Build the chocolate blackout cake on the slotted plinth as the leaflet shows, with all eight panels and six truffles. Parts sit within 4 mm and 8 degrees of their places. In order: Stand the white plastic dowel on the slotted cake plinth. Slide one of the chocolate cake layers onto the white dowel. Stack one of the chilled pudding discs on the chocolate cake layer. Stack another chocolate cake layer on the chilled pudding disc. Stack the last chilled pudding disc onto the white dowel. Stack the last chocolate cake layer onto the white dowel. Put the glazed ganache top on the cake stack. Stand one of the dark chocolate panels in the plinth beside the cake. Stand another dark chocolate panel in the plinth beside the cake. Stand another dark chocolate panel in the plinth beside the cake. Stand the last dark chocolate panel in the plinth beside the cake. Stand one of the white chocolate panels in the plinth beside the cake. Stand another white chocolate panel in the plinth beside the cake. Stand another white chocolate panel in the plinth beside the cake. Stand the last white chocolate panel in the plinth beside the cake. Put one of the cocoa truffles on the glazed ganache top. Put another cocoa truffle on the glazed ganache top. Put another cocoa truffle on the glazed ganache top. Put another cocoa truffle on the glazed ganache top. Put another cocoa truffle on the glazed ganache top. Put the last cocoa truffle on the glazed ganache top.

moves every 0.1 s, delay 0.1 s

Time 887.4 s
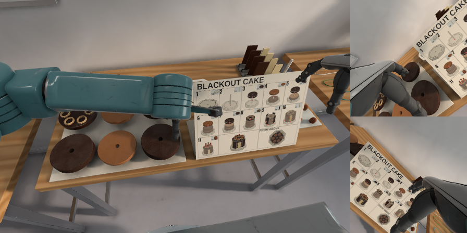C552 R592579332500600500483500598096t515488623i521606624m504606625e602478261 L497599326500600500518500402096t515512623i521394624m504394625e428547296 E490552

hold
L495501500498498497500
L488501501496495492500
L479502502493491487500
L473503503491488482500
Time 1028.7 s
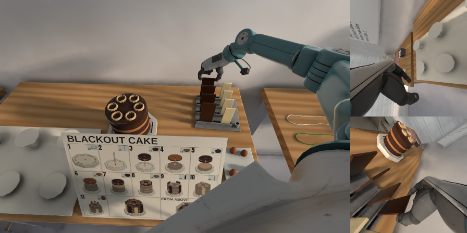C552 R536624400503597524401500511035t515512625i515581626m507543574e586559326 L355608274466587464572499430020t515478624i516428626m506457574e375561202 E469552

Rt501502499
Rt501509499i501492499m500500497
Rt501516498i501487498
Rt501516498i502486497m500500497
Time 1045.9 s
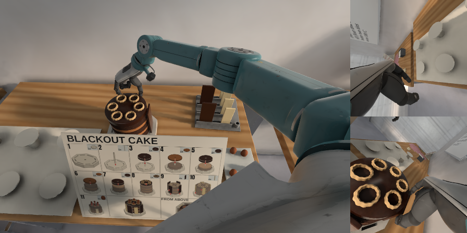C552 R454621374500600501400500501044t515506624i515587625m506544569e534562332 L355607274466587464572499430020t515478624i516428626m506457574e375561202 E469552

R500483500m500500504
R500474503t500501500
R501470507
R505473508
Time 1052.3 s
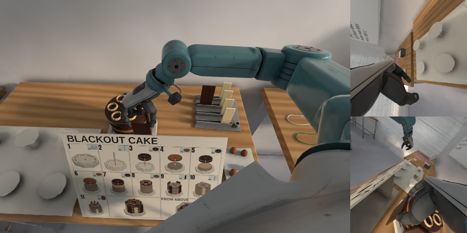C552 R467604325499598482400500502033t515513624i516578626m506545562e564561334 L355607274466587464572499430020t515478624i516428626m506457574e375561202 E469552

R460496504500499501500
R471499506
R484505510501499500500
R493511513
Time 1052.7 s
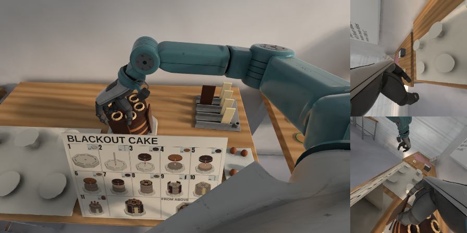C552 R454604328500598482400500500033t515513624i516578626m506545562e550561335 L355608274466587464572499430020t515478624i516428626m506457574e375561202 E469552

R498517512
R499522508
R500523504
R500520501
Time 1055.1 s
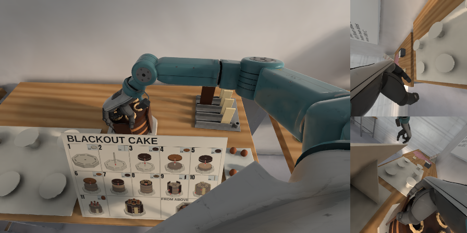C552 R454618334499599483400499501032t516514624i515577625m506545562e549567332 L355608274466587464572499430020t515478624i516428626m506457574e375561202 E469552

hold
R500499501499498500500
R500500502
R500503501
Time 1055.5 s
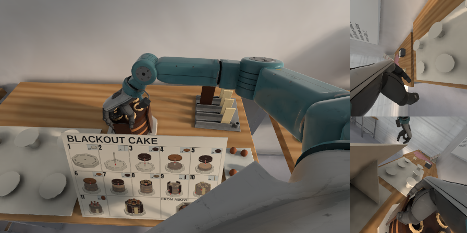C552 R454618334499598482400499500030t516515624i515576625m506545562e548567332 L355608274466587464572499430020t515478624i516428626m506457574e375561202 E469552

R500505500
R500505500t499515498
R500505500
R500506500
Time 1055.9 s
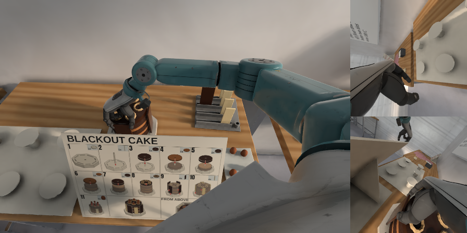C552 R454620334499598482400499500031t515515624i515577625m506545562e548568332 L355608274466587464572499430020t515478624i516428626m506457574e375561202 E469552

R500506500
R500505499
R500504499
hold
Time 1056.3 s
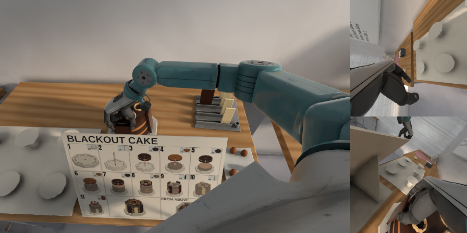C552 R454622334499598482400499500033t515514625i515578625m506545562e548569331 L355608274466587464572499430020t515478624i516428626m506457574e375561202 E469552

R500502500
R500500500
hold
hold
Rt502516498
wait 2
Rt501509499i501491499
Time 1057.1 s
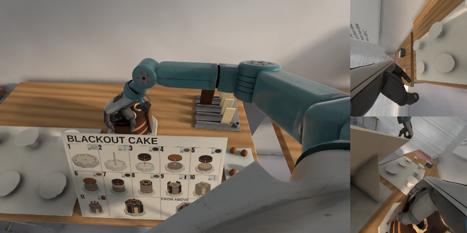C552 R454622334499598482400499500033t515513625i515578625m506545562e548569331 L355608274466587464572499430020t515478624i516428626m506457574e375561202 E469552

Rt499501500i500499500
Rt499499500i500501500
Rt499499500i500502500
Rt500499500i500502500
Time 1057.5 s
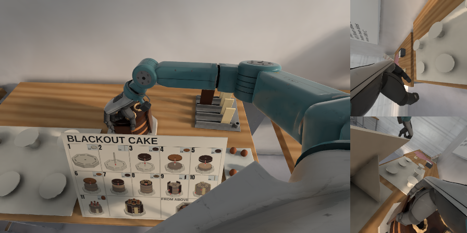C552 R454622334499598482400499500036t515511625i515580625m506545562e548569331 L355608274466587464572499430020t515478624i516428626m506457574e375561202 E469552

Rt500498500i500502500
Rt500494500i500506500m500500502
Rt500495500m500499508
Rt500497500
Rm500499511
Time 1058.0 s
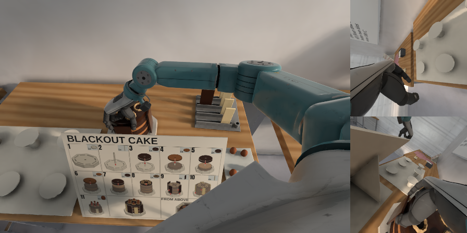C552 R454622334499598482400499500044t515506625i515586625m506544567e548569331 L355608274466587464572499430020t515478624i516428626m506457574e375561202 E469552

R500495500m500500510
R500485500
R500475498m500501503
R501471494m500500498
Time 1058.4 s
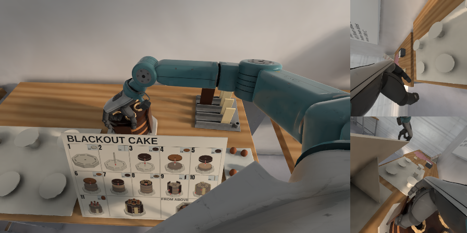C552 R454616333499598482400499500044t515506625i515587625m506544578e549567332 L355608274466587464572499430020t515478624i516428626m506457574e375561202 E469552

R503473493m500500497
R507480497501500500500
R515488505
R525496515501501500500m500500499
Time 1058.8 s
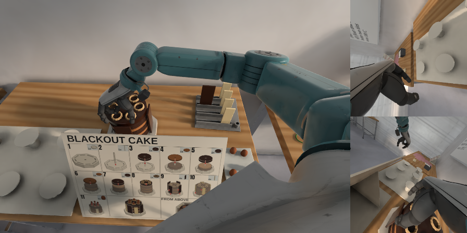C552 R456608332499599483400499500044t515506625i515587625m506544575e553563334 L355608274466587464572499430020t515478624i516428626m506457574e375561202 E469552

R533501523502501500500
R540502528502501500500
R544502530502502499500e536492496
R545502531503502499500e535490495
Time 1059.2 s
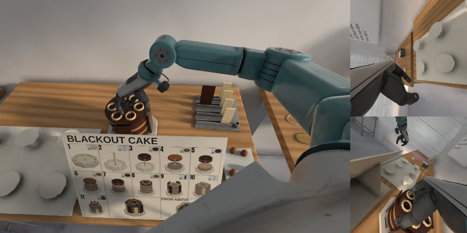C552 R471608342499599486400499502044t515506625i515587625m506544574e566561333 L355608274466587464572499430020t515478624i516428626m506457574e375561202 E469552

R545503532503502499500
R545503532503501500500
R545503532503501500500
R545503531503502499500
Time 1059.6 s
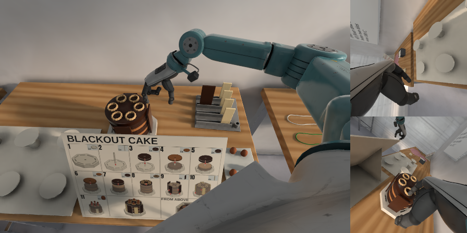C552 R490609356499600490400499504044t515506625i515587625m506544574e579558329 L355608274466587464572499430020t515478624i516428626m506457574e375561202 E469552

R545503531502502499500
R545502531502502499500
R544502532503502499500
R545503532503502499500
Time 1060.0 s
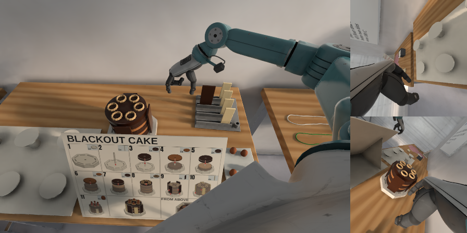C552 R509610369499600494400500507044t515506625i515587625m506544574e587556326 L355608274466587464572499430020t515478624i516428626m506457574e375561202 E469552

R544503531503502500500e509494497
R543502530503501500500e506494498
R538503527503501499500
R529507521502501499500
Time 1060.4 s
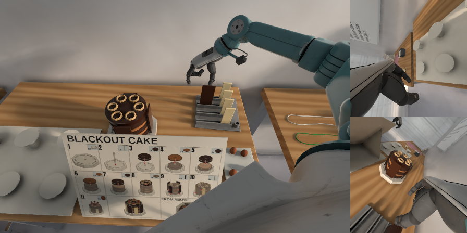C552 R527611382499600498400499509044t515506625i515587625m506544574e590555325 L355608274466587464572499430020t515478624i516428626m506457574e375561202 E469552

R520512514501501499500
R511517508
R505516504
R502509501
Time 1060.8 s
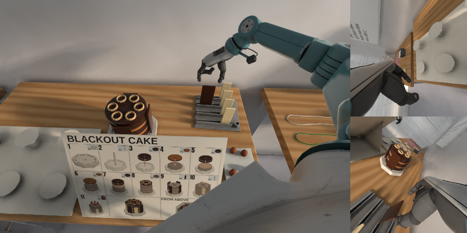C552 R535616388500600499400500510044t515506625i515587625m506544574e588557326 L355608274466587464572499430020t515478624i516428626m506457574e375561202 E469552

hold
hold
hold
R499506500501501500500
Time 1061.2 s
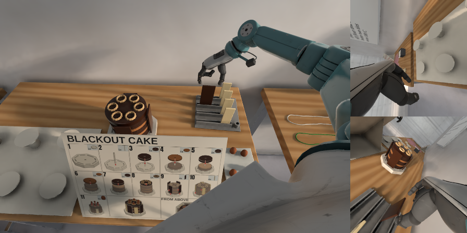C552 R535618388500600499401500510044t515506625i515587625m506544574e588557326 L355608274466587464572499430020t515478624i516428626m506457574e375561202 E469552

R498512500
R499514500
R500513500500501500500
R500508500
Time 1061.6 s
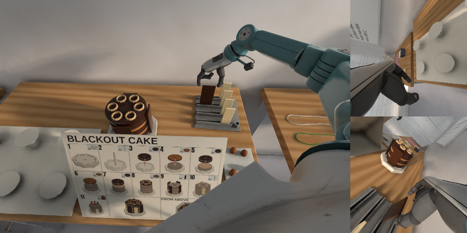C552 R535622388500600500401500511044t515506625i515587625m506544574e587559325 L355608274466587464572499430020t515478624i516428626m506457574e375561202 E469552

hold
hold
Rt500501500i500497500
Rt500503500i500494500
hold
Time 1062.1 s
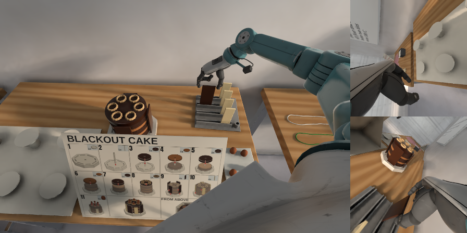C552 R535624388500600500401500512042t515507625i515584625m506544574e587560325 L355608274466587464572499430020t515478624i516428626m506457574e375561202 E469552

Rt500503500i500495500
Rt500503500i500495500
Ri500495500
Rt500503500i500495500
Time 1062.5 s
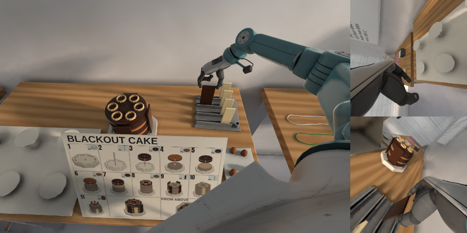C552 R535624388500600500401500512036t515510625i515578625m506544574e587560325 L355608274466587464572499430020t515478624i516428626m506457574e375561202 E469552

Ri500497500
Rt501509499i501492499m500500498
Rt501515499i501486498m500500497
R500498500i501485498m500500497
R500489500t501517498i502483497m500500497
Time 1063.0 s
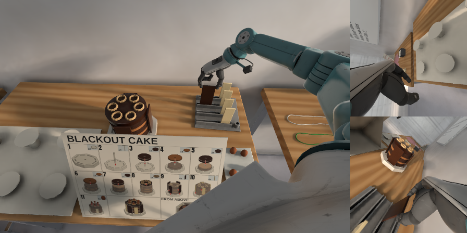C552 R535623388500600500401500512034t515511625i515577625m506544571e587560325 L355608274466587464572499430020t515478624i516428626m506457574e375561202 E469552

R500477500i502483497m500500497
R500469500m500500497
R500465500m500500497
R500458500
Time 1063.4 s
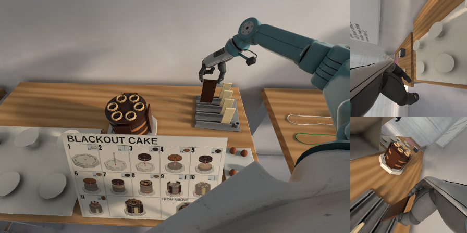C552 R535612388500600500401500512033t515512625i515577625m506544568e590555325 L355608274466587464572499430020t515478624i516428626m506457574e375561202 E469552

R500451500m500500497e506480501
R499446500
R497446499m500500497
R490452496
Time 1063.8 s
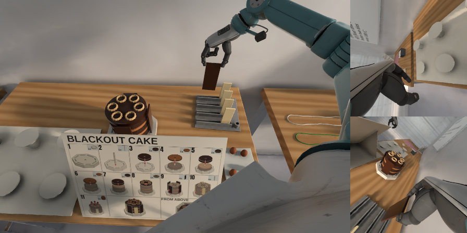C552 R534590388500600500401500512033t515512625i515577625m507544565e591548326 L355608274466587464572499430020t515478624i516428626m506457574e375561202 E469552

R482459494500502500500
R472469491500510500500m500501498
R463478489500518500500
R455488486500521501500
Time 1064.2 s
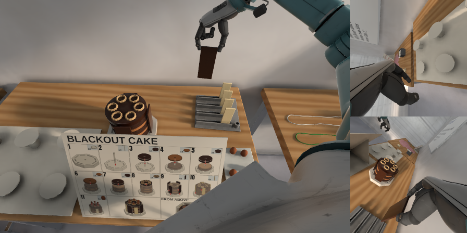C552 R523576384501600501403501525034t515512625i515577625m507545563e590544327 L355608274466587464572499430020t515478624i516428626m506457574e375561202 E469552

R449495484500522501500e489498507
R446499484500522501500e483497510
R445500484500522501500e475500513
R446500483500521501500
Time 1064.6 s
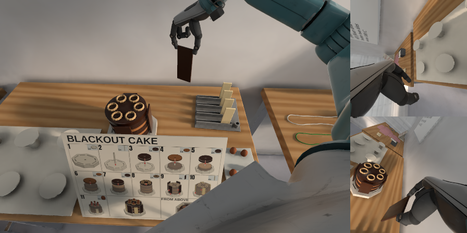C552 R501575378500600501416500554034t515512625i515577625m507545562e583543331 L355608274466587464572499430020t515478624i516428626m506457574e375561202 E469552

R446500483500521501500
R446499483500521501500
R446500483500522501500
R446500483500522500500
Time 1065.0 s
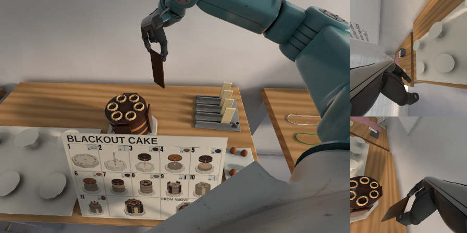C552 R475575369500600500439500580034t515512625i515577625m507545562e564544337 L355607274466587464572499430020t515478624i516428626m506457574e375561202 E469552

R446500483501521500500
R446500483501521500500e437493500
R446500483501521501500
R447500483501521501500
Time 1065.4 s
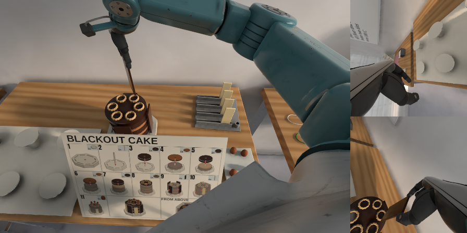C552 R456575363500600501463499593034t515512625i515577625m507545562e537542337 L355607274466587464572499430020t515478624i516428626m506457574e375561202 E469552

R447501483500521500500
R450503484500521500500
R454507486501520500500
R464515489501515500500e453493469
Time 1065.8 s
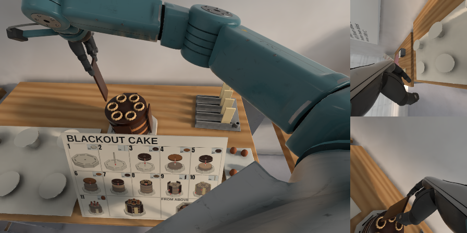C552 R434576357501600501493499600034t515512625i515577625m507545562e509540326 L355607274466587464572499430020t515478624i516428626m506457574e375561202 E469552

R474524491500510500500e469493475
R485535496500505501500e482504485
R492545499e492517491
R497546500
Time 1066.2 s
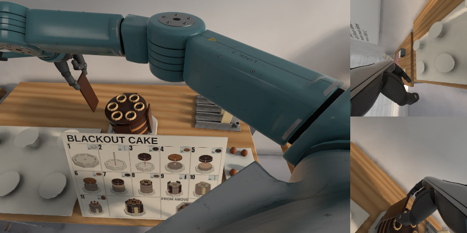C552 R427590354501600501502499600034t515512625i515577625m507545562e499542318 L355607274466587464572499430020t515478624i516428626m506457574e375561202 E469552

R501541500
R509533500
R515525500
R514522500
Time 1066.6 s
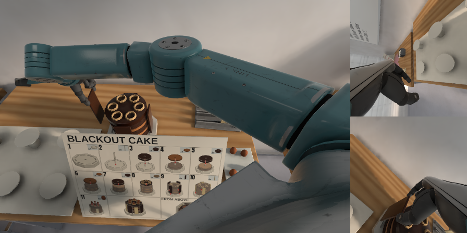C552 R430605354500600501502499600034t515512625i515577625m507545562e502550319 L355608274466587464572499430020t515478624i516428626m506457574e375561202 E469552

R509523500
R504523500
R501521500
R501513500
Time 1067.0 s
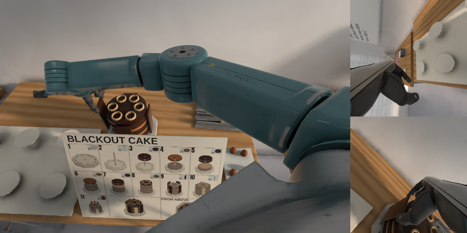C552 R432615354501600501502499600034t515512625i515577625m507545562e504556319 L355608274466587464572499430020t515478624i516428626m506457574e375561202 E469552

hold
R500500500
hold
Rt500517498
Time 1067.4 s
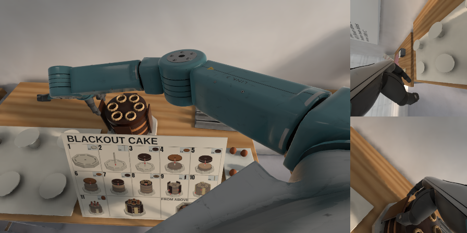C552 R432616354500600501502499600034t515512625i515577625m507545562e504556319 L355608274466587464572499430020t515478624i516428626m506457574e375561202 E469552

hold
R502501499
R504502499
R504504499501499500500
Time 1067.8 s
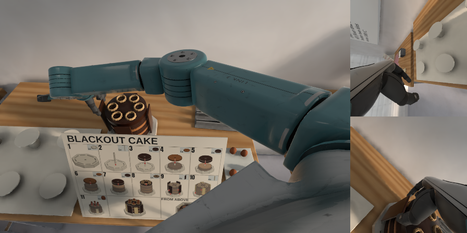C552 R433616354500600501502499600034t514512624i515577625m507545562e505557320 L355608274466587464572499430020t515478624i516428626m506457574e375561202 E469552

R504504500
R502504499
R501505500
R500505500499500500500
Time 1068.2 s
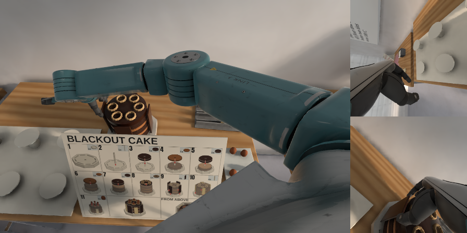C552 R434618354500600502501498600034t514512624i515577625m507545562e506558320 L355608274466587464572499430020t515478624i516428626m506457574e375561202 E469552

R500505501
R500505501
R501505500500500501500
R501505500499500502500
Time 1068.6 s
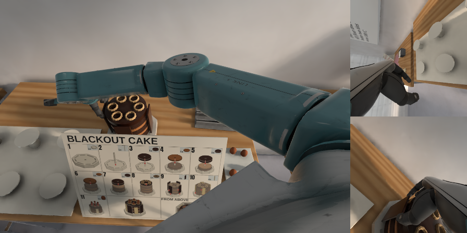C552 R434620354500600501501499600034t514512624i515577625m507545562e506559320 L355608274466587464572499430020t515478624i516428626m506457574e375561202 E469552

R501505501
R501503501
hold
hold
Rt501512499i502487498
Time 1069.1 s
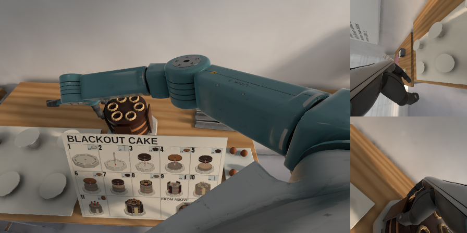C552 R434622354499600500501500600036t514510625i515578625m507545562e507560320 L355608274466587464572499430020t515478624i516428626m506457574e375561202 E469552

Rt500504500i500496500
Rt500499500i500501500
Rt500499500i500501500
R500501500t500498500i500502500
Rt500498500i500502500
Rt500495500i500507500m500499502
Ri500507500m500499506
Rt501498500m500498507
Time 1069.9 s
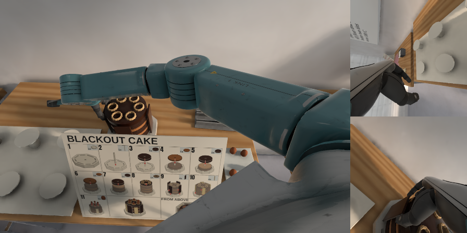C552 R434622354499600500501500600042t514507625i515583626m507544563e507560320 L355608274466587464572499430020t515478624i516428626m506457574e375561202 E469552

Rm500499507
R500498500t501501500m500500506
R500488500m500501505
R499478500t500501500
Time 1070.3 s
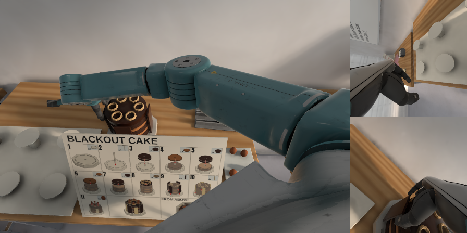C552 R434621354499600500501500600044t515506625i515586625m507543572e507559321 L355608274466587464572499430020t515478624i516428626m506457574e375561202 E469552

R496472500
R492471500
R495478500500498501500
R501487501500496501500
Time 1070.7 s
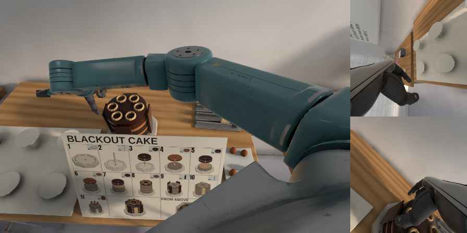C552 R432610354498600501501499600044t515507625i515586625m507544574e506554322 L355608274466587464572499430020t515478624i516428626m506457574e375561202 E469552

R510494502500492503500
R516497502499488504500e533499521
R523501502499485505500e544500524
R527502502499483506500
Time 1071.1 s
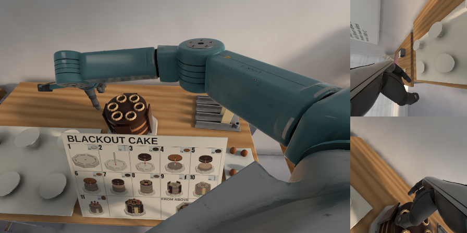C552 R437607355494600500487500599043t515507625i515586625m507544574e519553330 L355608274466587464572499430020t515478624i516428626m506457574e375561202 E469552

R530502502498482506500
R531502502497481506500
R531503502497481506500
R532503503497482506500
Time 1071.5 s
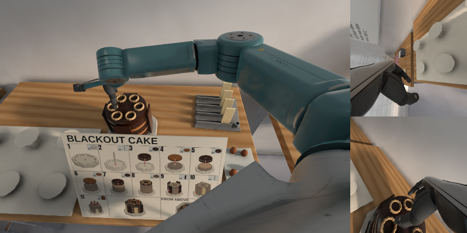C552 R449608355486599495461499592043t515507625i515586625m507544574e542555336 L355607274466587464572499430020t515478624i516428626m506457574e375561202 E469552

R533503503497482505500
R535503503496482505500e548494499
R536503503495482505500
R537503503495482504500
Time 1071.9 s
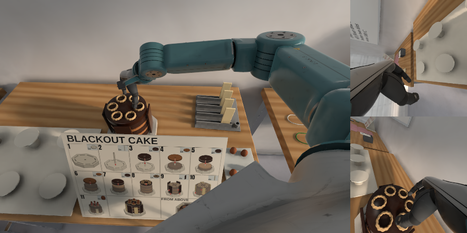C552 R463609356481597485438500579043t515507625i515586625m507544574e562554336 L355608274466587464572499430020t515478624i516428626m506457574e375561202 E469552

R539504503495482504500
R541504504495481504500
R544504505495482504500
R546504505495482503500
